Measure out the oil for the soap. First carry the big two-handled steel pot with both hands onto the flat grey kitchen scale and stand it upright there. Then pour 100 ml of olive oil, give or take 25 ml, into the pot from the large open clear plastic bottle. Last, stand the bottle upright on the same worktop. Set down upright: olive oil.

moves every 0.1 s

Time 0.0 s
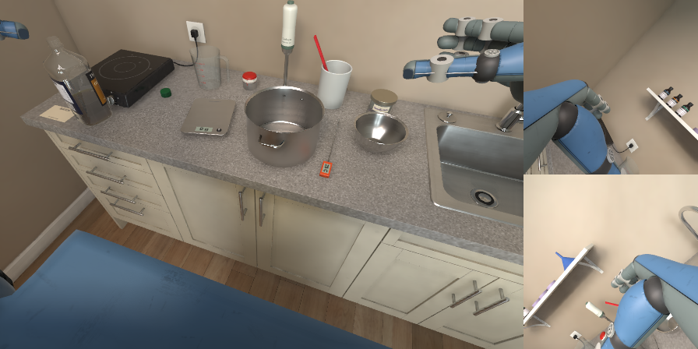C548 R573547364425517564565498576154t526483696i537667699m507668700r478668694e664487228 L375541383559525577579502438154t526517696i537333699m507332700r478331694e406438293

R501499498t500501500i500499500m500499500r500499500 L501498498t500499500i500501500m500501500r500501500
R500499499501500499500t500509502i500491501m500491500r500491500 L502498499500501501500t500491502i500509501m500509500r500509500e504502507
R499500501502499497500t500512502i500487501m500488500r500488500 L504499500500503503500t500488502i500513501m500512500r500512500e508504514
R498502504503498494500t500515501i500487500m500488500r500488500 L508500503500507507500t500485501i500513500m500512500r500512500e515508526
R496504509505496490500t500511500i500488500m500488500r500488500 L513501506499511510500t500489500i500512500m500512500r500512500e522513538
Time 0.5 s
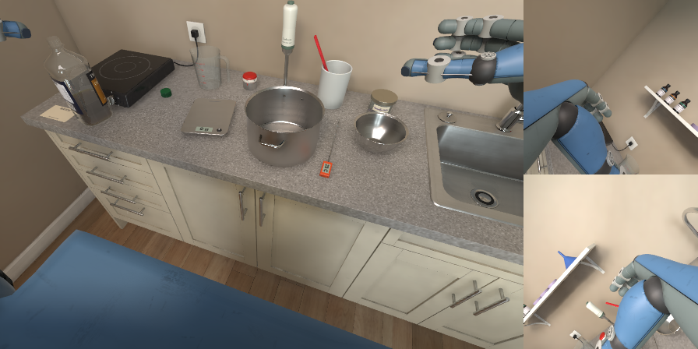C548 R572547365425518564564494577128t527498698i537651700m507654700r478655694e664487230 L376542383561528574576505435128t527502699i537349700m507346700r478345694e408439296

R494506512507495486500t500509499i500488500m500488500r500488500 L518503509499516514500t500491499i500512500m500512500r500512500e524514541
R492508515509494483500t500511500i500487500m500488500r500488500 L523504512498520517500t500490499i500513500m500512500r500512500e521513535
R491509516511494480500t500512500i500488500m500488500r500488500 L526505512499522520500t500488500i500512500m500512500r500512500e517511528
R490509516511493479500t500512500i500488500m500488500r500488500 L527504512499523520500t500488500i500512500m500512500r500512500
R490509516511494479500t500510500i500488500m500488500r500488500 L527504512500523521500t500488500i500512500m500512500r500512500
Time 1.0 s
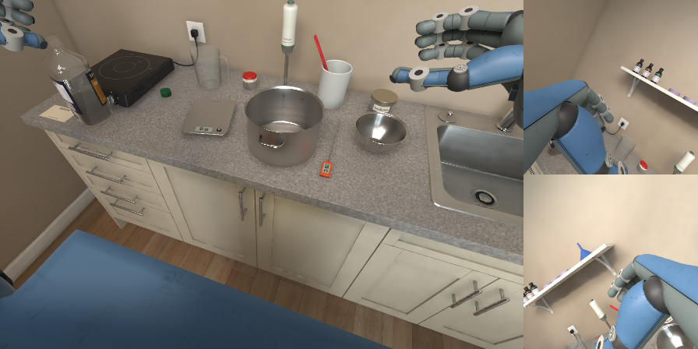C548 R568552371425529560552469580091t527515698i537631700m507634700r478634694e662487238 L386545387570546554552519417091t527484698i537369700m507366700r478366694e416443308

R490510516511494479500t500509500i500488500m500488500r500488500 L529504513501523521500t500490500i500512500m500512500r500512500
R490510516511495479500t500510500i500488500m500488500r500488500 L529505513503523521500t500490500i500512500m500512500r500512500
R490511517511495479500t500509500i500495500m500488500r500488500 L530506513504523520500t500491500i500505500m500512500r500512500
R490510517510495479500t500509500i500495500m500495500r500495500 L530506513505523520500t500491500i500505500m500505500r500505500
R489511516510495478500t500509500i500496500m500495500r500495500 L531506513505523519500t500492500i500504500m500505500r500505500
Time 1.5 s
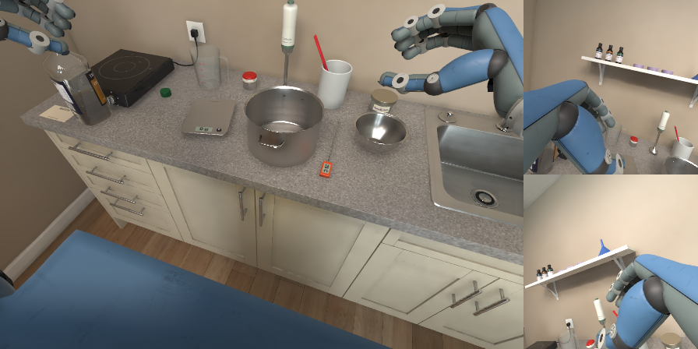C548 R564557378431542559532445577062t527530698i537617700m507618700r478618694e656485248 L397549392568565533515532406061t527469698i537383700m507382700r478381694e422447315

R489511515510495478500t500502500i500496500m500498500 L531506512506523519500t500498500m500502500
R489512515510496478500t501513498i500490499m500493499r500498500 L533506512507523519500t501487498i500510499m500507499
R489512515509496478500t500503500i500498500m500499500 L533508512508523519500t500498500i500502500m500501500
R489512516509496478500t500513498i500495499m500496499 L534508512509523519500t500488498i500506499m500504499
R488513516508495477500t499496501i500505501m500502501 L534509512509523518500t499505501i500495500m500498500
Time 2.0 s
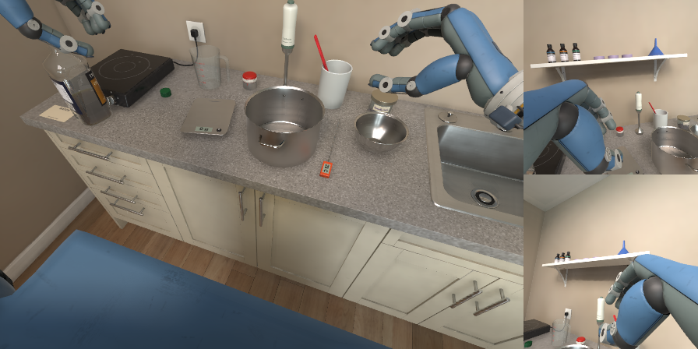C548 R560563385441553561507428569043t527542697i537610699m507613699r478616694e648481258 L409554396557580519475538411044t527458697i537391699m507387699r478384694e430450320

R488513516507495477500 L535509512510523518500
R489514515507495477500 L536510511511523518500i500495501
R489514515507495477500t500497500m500501500 L537511511512523518500
R489514515506494477500 L538512511512522517500e533514513
R488514515506494477500 L539513511513522517500e535515513
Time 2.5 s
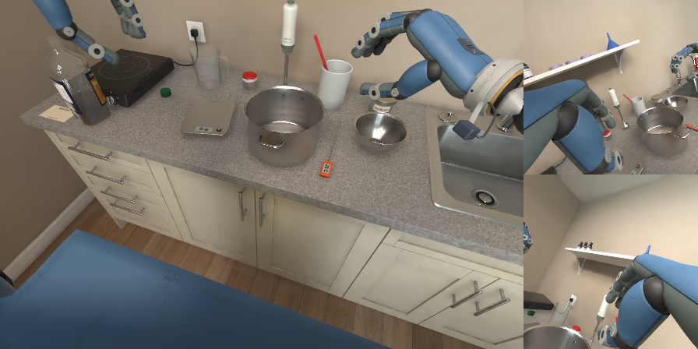C548 R556570392455564562478424562054t526535698i537614700m507615700r478616694e637476267 L422559401540590515439539431054t526465698i537385700m507385699r478384694e441453324

R489515515505494477500 L540514512513522517500
R489516515505493477500 L541516511514522517500
R488516515505493477500 L542517512514522517500
R488516515504492477500 L544518511515522516500
R488517514504492477500 L545520512515521516500
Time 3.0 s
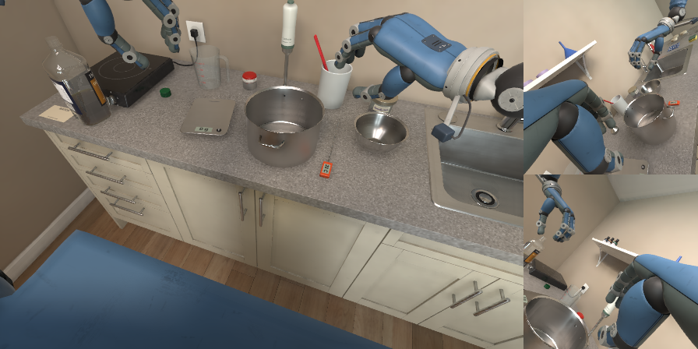C548 R552578399470572563449432553054t526535698i537615700m507615700r478616694e623472275 L437567407523594523414531461054t526465698i537385700m507385699r478384694e456458326

R489517514504492477500 L547522512516521516500
R489518514503491477500 L549524513516520517500
R489518515503490477500 L552526513517520517500
R489518515503489478500 L553528514517519518500e535511491
R490519515503489478500 L556531515518519518500e520500488
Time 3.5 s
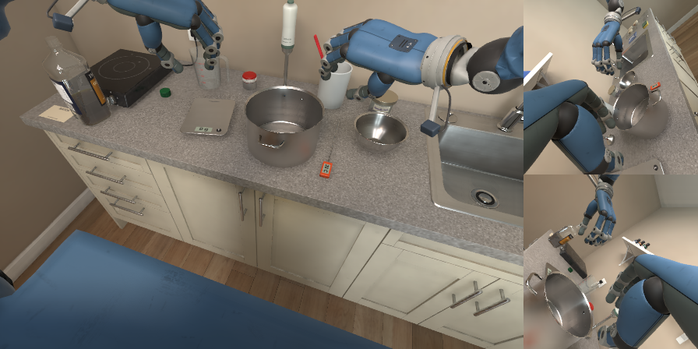C548 R548585404483576563425448542054t526535698i537615700m507615700r478616694e609469282 L454577414510592537402516489054t526465698i537385700m507385699r478384694e474464323

R490519514502488479500 L557532516518518517500e505492487
R489519514502488479500 L559533516518518517500e498491490
R490520513502488481500 L557535515516517516500e490493497
R491523512502489483500 L554536514515515514500e483495505
R493524509502491487500 L546535512512513511500e484502513
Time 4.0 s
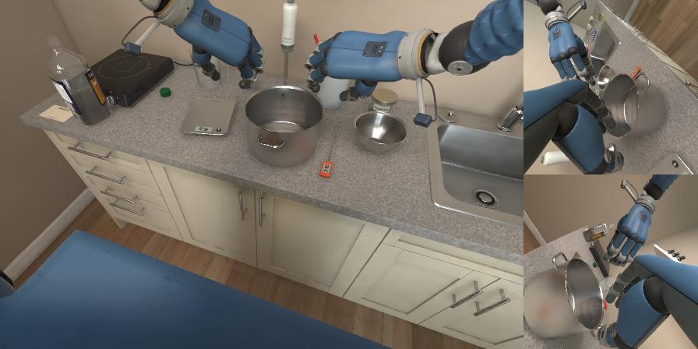C548 R544595411495578563407473525054t526535698i537615700m507615700r478616694e596471289 L477593423498582557402488515054t526465698i537385700m507385699r478384694e476460318

R495525506501494491500 L536532509510510508500e492510517
R497522503501497494500 L523528504506507504500e499515519
R499517500 L513522501504504501500e500516518
R500510498 L505513499e498513516
R500506497 L501506498e497510513
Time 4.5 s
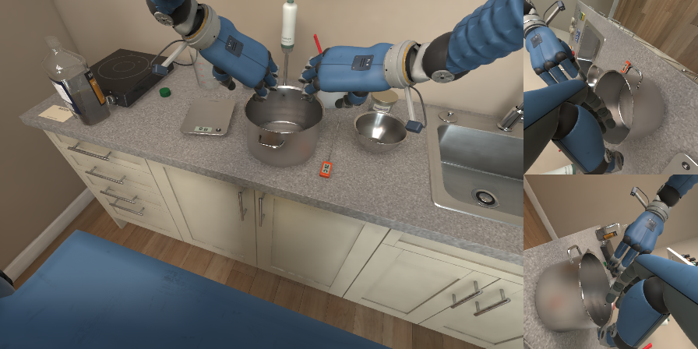C548 R543603413498577563404480521054t526535698i537615700m507615700r478616694e592475293 L485603425498577563404480521054t526465698i537385700m507385699r478384694e475463321

Le497507510
hold
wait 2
R501498498
hold
R501496497 L501497497
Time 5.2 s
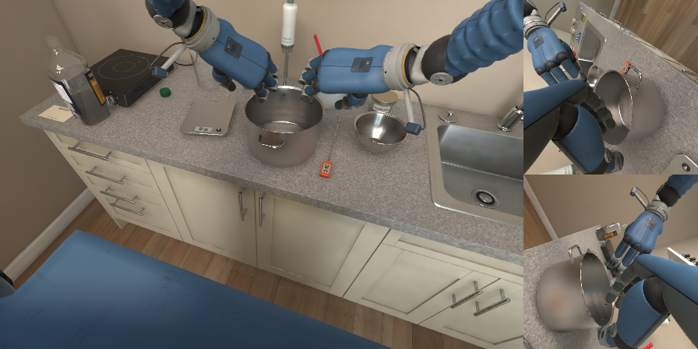C548 R543603413498577563404480521054t526535698i537615700m507615700r478616694e592476294 L485603425499577563404481521054t526465698i537385700m507385699r478384694e474463322

R501496496 L501496497
hold
hold
hold
hold
R501502499501500502500t500505500i500493500m500494500r500495500 L501502499t500494500i500506500m500504501r500505500
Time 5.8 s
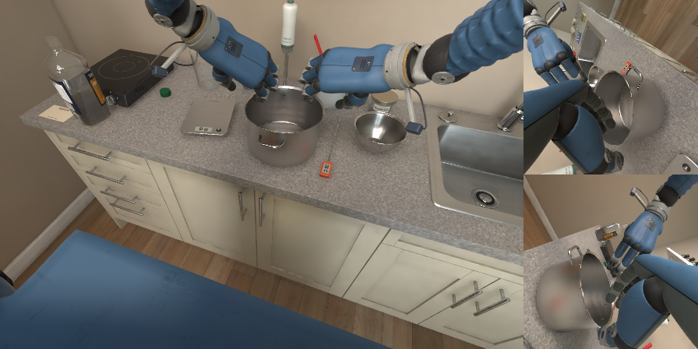C548 R543603412498577563404480521054t526535698i537615700m507615700r478616694e592475293 L485603425499577563404481521054t526465698i537385700m507385699r478384694e474463322

R502506499501500503500 L501505500
R503512500502500506500t500505500i500493499m500494499r500495500 L501512501i500506500m500505500r500505500
R503518502503500507500t500504500i500493499m500494499r500495500 L501518503500500499500t500496500i500506500m500506500r500505500
R503525503504500508500t500504500i500494500m500495500r500495500 L501525503t500496500i500506500m500506500r500505500
R503529503504500507500t500504500m500496500r500495500 L501529503t500496500i500506500m500505500r500505500
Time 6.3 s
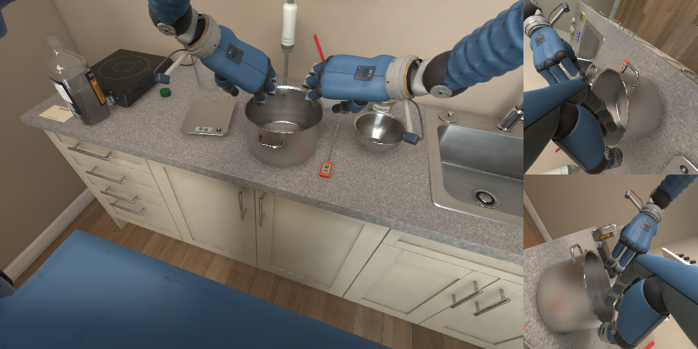C548 R544608413493575565406473521037t526542698i537603700m507605699r478607694e597482296 L485608426499578563404482521037t526458698i537395700m507394700r478393694e474466326

R502531502503500505500t500504500i500496500m500496500r500495500 L501531503500500499500t500496500i500506500m500506500r500505500
R502530501t500504500i500494500m500495500r500495500 L501530502t500496500i500506500m500506500r500505500
R501527500501501502500t500504500r500495500 L501528501t500496500i500506500m500506500r500505500
R500524500t500505500i500495500m500496500r500495500 L501524500t500496500i500506500m500506500r500505500
R500518500t500505500i500494500m500495500r500495500 L501518499t500495500i500506500m500506500r500505500
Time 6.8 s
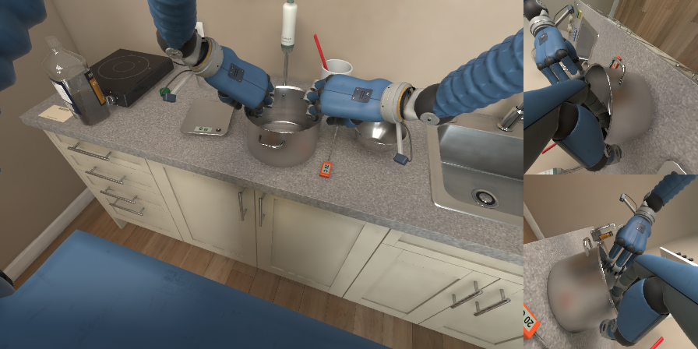C548 R544620415489573567408467520024t527548698i537596700m507599699r478599694e601494301 L486621428500578563404483521022t527452698i537405700m507403700r478401694e473474333

R501513499t500505500i500494500m500495500r500495500 L501512499t500495500i500506500m500506500r500505500
Rt500505500i500494500m500495500r500499500 Lt500495500i500501500m500506500r500505500
Rt500505500i500494500m500495500 Lt500495500m500506500r500505500
Rt500505500i500494500m500500499 L500500499t499495500i500500499m500506500r500505500
Rt500505500m500501499 Lt499495500m500500499r500505500
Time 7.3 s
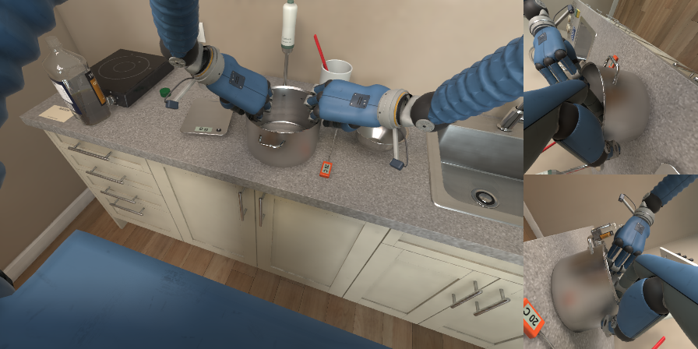C548 R544622415489572568408467520009t527556698i537587701m507595700r478598694e601496303 L486624428500578563404483521009t527444698i537407700m507411701r478409694e473476335

Rt499505500i500499499r500499500 Lt500495500r500500499
Rt499505500r500499500 Lt500495500m500499499r500499500
Rt500505500 Lt500495500r500499500
Rt500505500 Lt500495500
Rt501505498i500496499m500499500 Lt501493498i500505499m500502499r500502499
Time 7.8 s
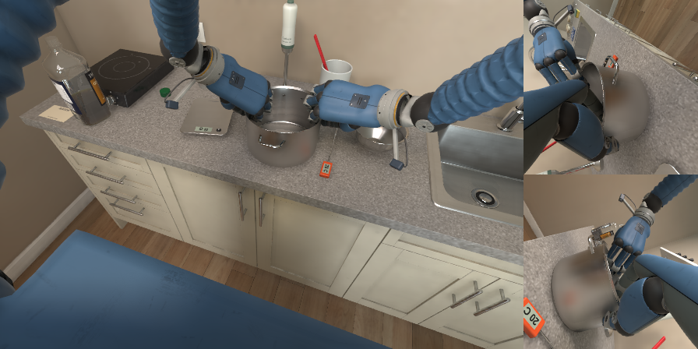C548 R544623415489572568408467520003t526563698i537588700m507596699r478599694e601496303 L486624428500578563404483521002t527437698i537407700m507409700r478408694e473476335

Rt502517493i499488496m500495498r501496499 Lt502483493i500511496m500506497r500503499
R501503498498500500500t503529487i499481492m500491496r501494498 Lt503471487i499518493m500510496r500505498
Rt504532486i499479491m501490496 Lt504469486i499519492m501510495
Rt504531487 Lm501510496r501505498
R502502497
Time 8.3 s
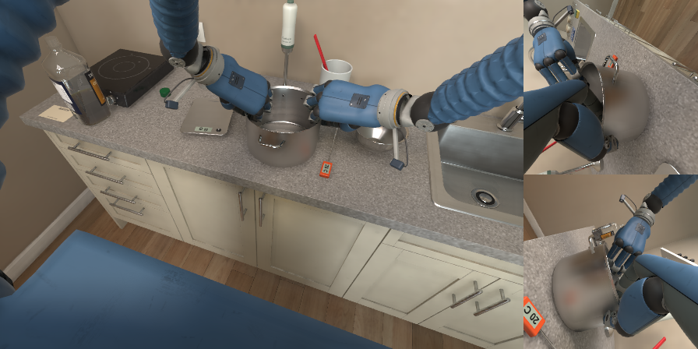C548 R544623415489572568407468519000t526565697i537586699m508594699r478599693e601496303 L486625428500578563404483522000t527434697i536410699m507411699r478409693e473477335

R502500497 L500495498t503470487
R502497497 L500492498
R500491498 L499486499
R498482500e499496499 L497477502
R492473503499502501500 L490469507501500500500
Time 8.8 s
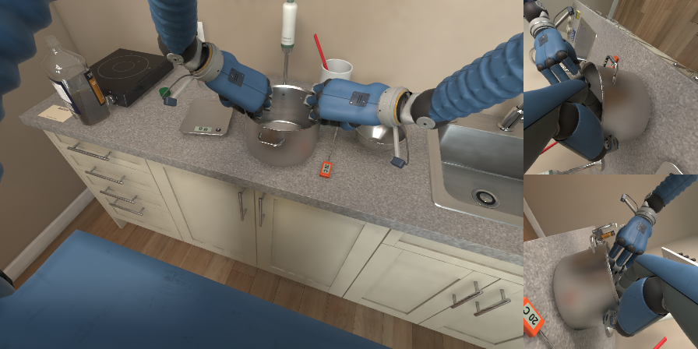C548 R543622415489573567407468520000t527565697i537586699m508593699r478597693e601495301 L485622427500578563404482522000t527434697i536410699m507411699r478409694e473475333

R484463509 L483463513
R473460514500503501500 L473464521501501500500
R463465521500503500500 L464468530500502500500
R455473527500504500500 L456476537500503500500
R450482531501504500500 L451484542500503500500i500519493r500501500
